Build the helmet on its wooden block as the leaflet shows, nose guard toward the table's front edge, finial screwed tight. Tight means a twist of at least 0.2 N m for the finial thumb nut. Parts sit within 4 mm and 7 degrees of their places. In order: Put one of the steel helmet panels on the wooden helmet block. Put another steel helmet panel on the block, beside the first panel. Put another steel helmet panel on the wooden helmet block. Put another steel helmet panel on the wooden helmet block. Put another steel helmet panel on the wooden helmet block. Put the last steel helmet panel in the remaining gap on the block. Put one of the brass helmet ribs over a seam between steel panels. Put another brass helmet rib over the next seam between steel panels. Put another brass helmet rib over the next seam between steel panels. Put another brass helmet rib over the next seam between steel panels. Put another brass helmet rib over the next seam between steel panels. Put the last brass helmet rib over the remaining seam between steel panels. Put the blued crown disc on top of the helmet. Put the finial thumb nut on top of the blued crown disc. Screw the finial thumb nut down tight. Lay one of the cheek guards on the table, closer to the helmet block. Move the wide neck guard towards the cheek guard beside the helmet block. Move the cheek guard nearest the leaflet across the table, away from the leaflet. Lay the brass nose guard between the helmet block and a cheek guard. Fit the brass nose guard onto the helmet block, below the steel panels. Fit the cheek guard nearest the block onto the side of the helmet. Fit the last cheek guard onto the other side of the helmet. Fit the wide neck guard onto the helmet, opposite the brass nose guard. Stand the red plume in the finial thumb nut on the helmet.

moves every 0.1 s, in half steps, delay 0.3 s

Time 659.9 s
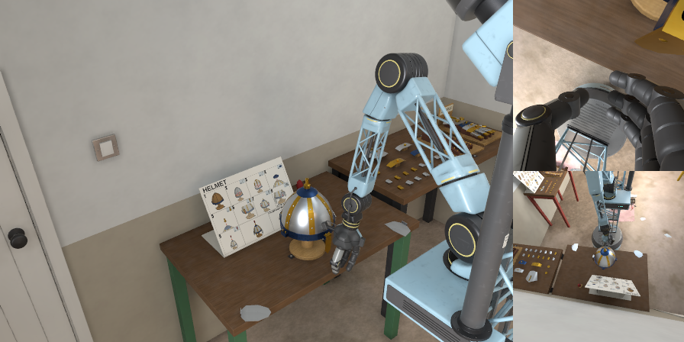C529 R561785573483598495557514581026t500474676i530523678m500524678r470524678e601604575

R472500472501494481500e432502447
R470502473503494481500e431504444
R466502472507494480500e426506437
R463502468509494479500
R463502470509494479500
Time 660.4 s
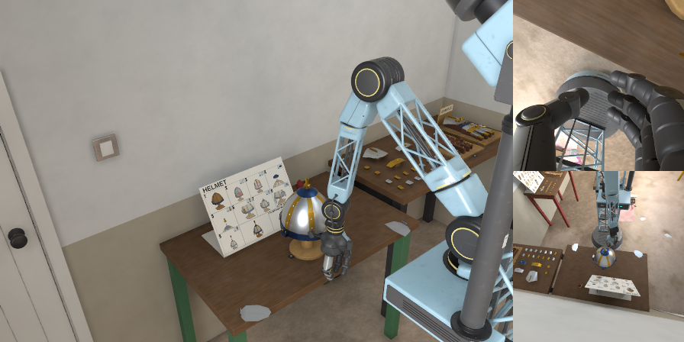C529 R554785566500600495555504584026t500474676i530523678m500524678r470524678e581603561

R463504470509494479500e437516442
R458504467511494480500e439518442
R453502461515492479500e434522428
R447502454519490478500e430526421
R442504453523490477500e431534425
